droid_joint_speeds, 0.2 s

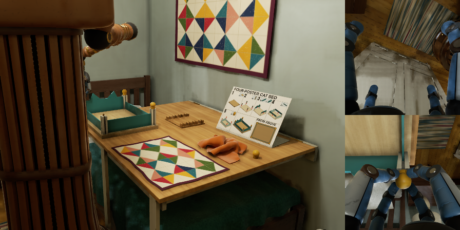R joints 27 95 -114 92 89 -62 0, 739 -84 165, 10 3 -99, 42 91 7, 29, tips 0 -22 177, 25 0 178, 0 26 178, -23 0 178. L joints -42 47 83 95 -47 -98 43, 664 328 40, 0 0 -100, 0 -100 0, 195, tips 0 110 179, 110 0 179, 0 -110 179, -110 0 179. Torso joints 431. Base. Camera -1393 -290 645, 94 -20 -29, -20 -98 2

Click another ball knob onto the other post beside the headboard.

[-0.01, -0.02, -0.01, -0.02, -0.01, 0.00, -0.01, 0.93, 0.000, 0.000, 0.000, 0.000, 0.000, 0.000, 0.000, 0.000, 0.000, 0.000, 0.000, 0.000, 0.00, 0.00, 0.00, -0.01, 0.00, 0.00, 0.00, 0.00, 0.000, 0.000, 0.000, 0.000, 0.000, 0.000, 0.000, 0.000, 0.000, 0.000, 0.000, 0.000, -0.001, 0.000, 0.000, 0.00]
